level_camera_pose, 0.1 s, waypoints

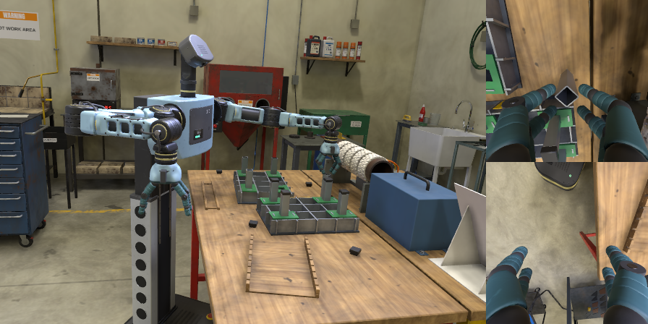R -195 406 998, 0 100 0, 100 0 5, 112, tips 19 -64 131, 19 64 131, -19 64 131, -19 -64 131. L 419 460 1693, 0 100 0, 100 0 7, 31, tips 19 24 131, 19 -24 131, -19 -24 131, -19 24 131. Base. Camera 619, 1 25 97, 100 -6 0
R451601499500600500600500505112t500500500i500500500m500500500r500500500 L605615673500600500600500507031t500500500i500500500m500500500r500500500 B500500500

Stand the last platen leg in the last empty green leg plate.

R451601500500600500600500505112i500501500r500499501 L605619673500600500600500507031i500501500m500501500
